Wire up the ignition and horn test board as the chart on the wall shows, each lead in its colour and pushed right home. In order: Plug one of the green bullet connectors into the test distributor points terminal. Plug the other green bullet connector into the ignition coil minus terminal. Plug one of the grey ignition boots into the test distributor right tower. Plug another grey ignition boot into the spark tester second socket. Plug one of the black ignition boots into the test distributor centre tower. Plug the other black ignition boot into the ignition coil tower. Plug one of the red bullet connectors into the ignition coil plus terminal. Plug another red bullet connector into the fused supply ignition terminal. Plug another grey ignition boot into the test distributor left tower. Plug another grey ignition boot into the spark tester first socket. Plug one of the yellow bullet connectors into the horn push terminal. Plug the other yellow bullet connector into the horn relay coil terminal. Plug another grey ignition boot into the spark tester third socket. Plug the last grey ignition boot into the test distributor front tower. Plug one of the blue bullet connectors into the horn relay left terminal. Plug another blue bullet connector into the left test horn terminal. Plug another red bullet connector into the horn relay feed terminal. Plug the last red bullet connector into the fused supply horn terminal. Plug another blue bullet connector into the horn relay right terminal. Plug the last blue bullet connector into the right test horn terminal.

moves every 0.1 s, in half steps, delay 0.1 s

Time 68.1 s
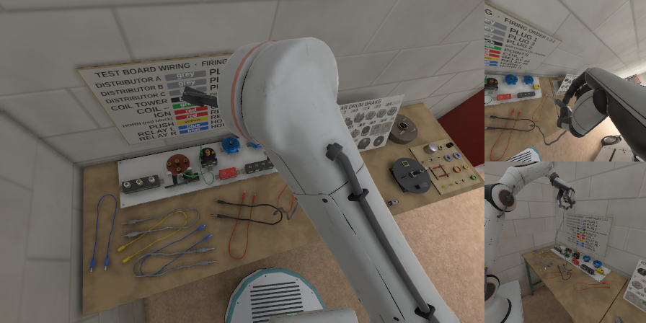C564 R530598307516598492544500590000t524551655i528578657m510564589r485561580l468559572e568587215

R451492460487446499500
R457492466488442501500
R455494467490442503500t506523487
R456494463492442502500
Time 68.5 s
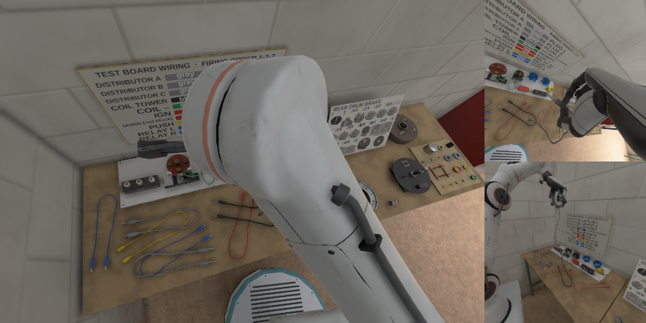C564 R517596298522597491507508599000t524551655i528578657m510564589r485561580l468559572e569586210

R459496464493446504500
R474496476495466504500
hold
R504498499501498504500
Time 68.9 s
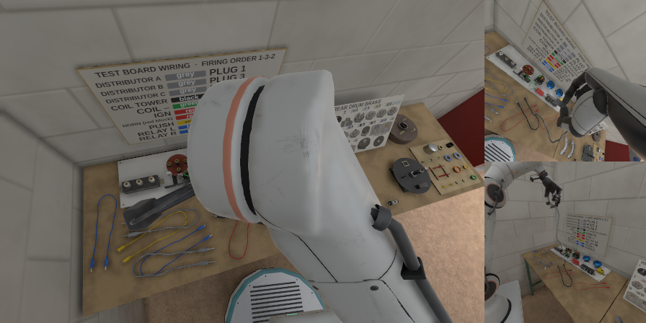C564 R509596291525597494471514595000t525551655i528578657m510564589r485561580l468559572e571584207

Rt506520489i502483490m500500499r500501499
R504496499t506515492i501487493r500501498l501501499
Rt505512494i501491496
hold
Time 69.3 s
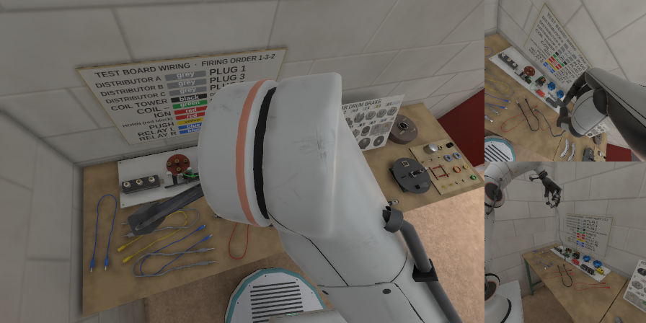C564 R509596291524597495470513595000t526550656i526578657m510564588r486561579l468560572e572583206

Rr500500501
Rl501499501
R495500491498490501500
R476500476494466500500
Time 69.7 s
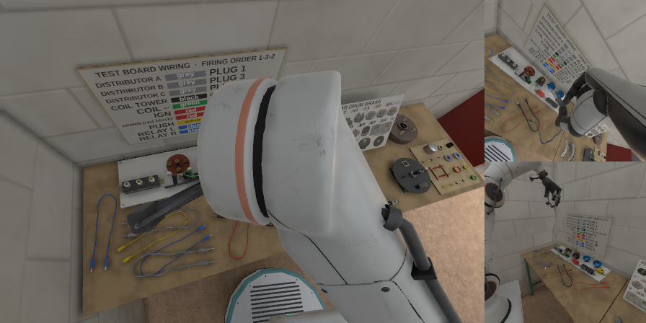C564 R509596291524597494470513595000t528550656i526578657m510564588r486561579l469560572e572583206

R463500465494448502500t501513493i502490495m500500501
R457500460495442504500t500516492i502488494
R458500456495442505500t501518490i503486492
R458500456495442505500t501520489i503484491
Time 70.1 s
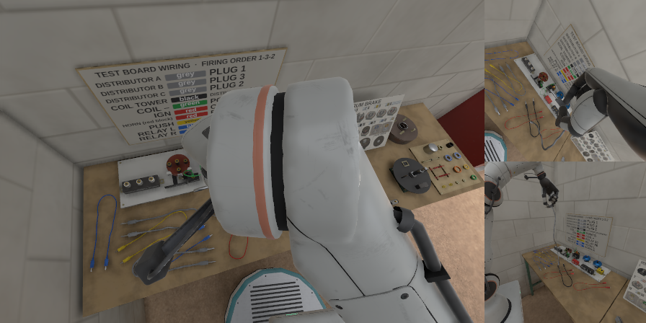C564 R501596285525597498441517579000t528550656i526578657m510564589r486561579l469559572e574582204

R460502455498442507500t502522488i504482489
R462506455498442507500t502524486i504480488
R463506452496442509500
R462508453496440509500
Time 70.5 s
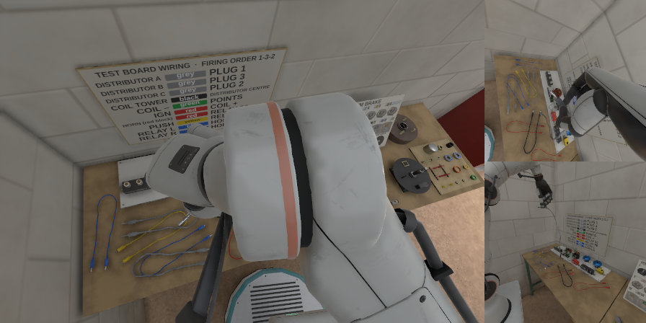C564 R492597276522597507413516546000t527550656i526578657m510564589r486561579l469559572e575581202

R462510455499442511500
R462512455499442511500
R465510452499442511500
R468508453499442511500
